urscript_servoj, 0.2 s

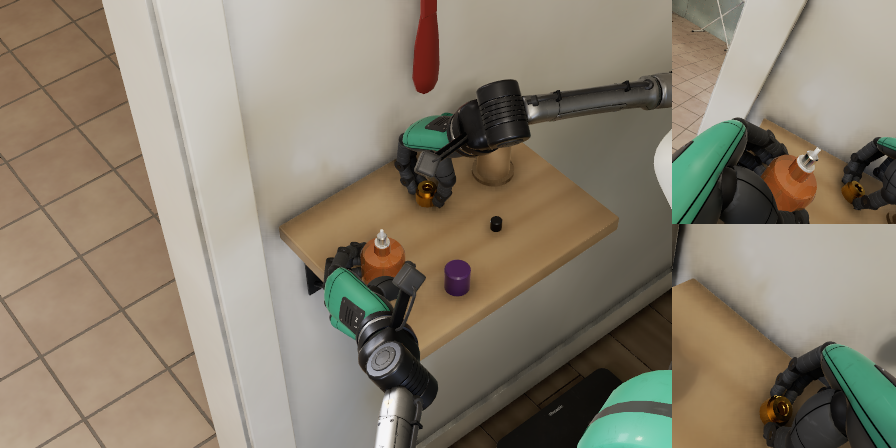R joints 60 47 -60 112 32 -85 67, 536 -188 17, 2 1 -100, 97 -22 2, 22, tips 15 24 124, 24 61 125, 6 61 126, -10 40 59, -21 40 54. L joints 49 47 -70 115 -2 -28 135, 503 -40 39, 19 -90 -40, -98 -20 -2, 44, tips 15 -14 124, 21 -72 126, 4 -74 126, -12 -74 122, -27 -88 110. Torso joints 228. Camera -20 659 1083, 43 -51 -74, -80 -59 -6
servoj([1.0554, 0.8215, -1.0441, 1.9504, 0.5569, -1.4863, 1.1733]) # right
rq_move(196) # right
set_thumb([0.015, 0.024, 0.124]) # right
set_index([0.024, 0.061, 0.125]) # right
set_middle([0.006, 0.061, 0.126]) # right
set_ring([-0.010, 0.040, 0.059]) # right
set_little([-0.021, 0.040, 0.054]) # right
servoj([0.8564, 0.8207, -1.2169, 2.0089, -0.0310, -0.4847, 2.3641]) # left
rq_move(137) # left
set_thumb([0.015, -0.014, 0.124]) # left
set_index([0.021, -0.072, 0.126]) # left
set_middle([0.004, -0.074, 0.126]) # left
set_ring([-0.012, -0.074, 0.122]) # left
set_little([-0.027, -0.088, 0.110]) # left
set_torso([0.228])

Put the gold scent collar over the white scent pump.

servoj([1.0567, 0.8362, -1.0385, 1.9596, 0.5777, -1.4595, 1.1335]) # right
rq_move(235) # right
set_thumb([0.016, 0.039, 0.120]) # right
set_index([0.023, 0.054, 0.123]) # right
set_middle([0.006, 0.052, 0.122]) # right
set_ring([-0.010, 0.041, 0.057]) # right
set_little([-0.021, 0.040, 0.052]) # right
servoj([0.8537, 0.8179, -1.2183, 2.0035, -0.0279, -0.4864, 2.3671]) # left
rq_move(176) # left
set_thumb([0.014, -0.043, 0.118]) # left
set_index([0.021, -0.056, 0.122]) # left
set_middle([0.004, -0.063, 0.122]) # left
set_ring([-0.011, -0.068, 0.121]) # left
set_little([-0.031, -0.089, 0.109]) # left
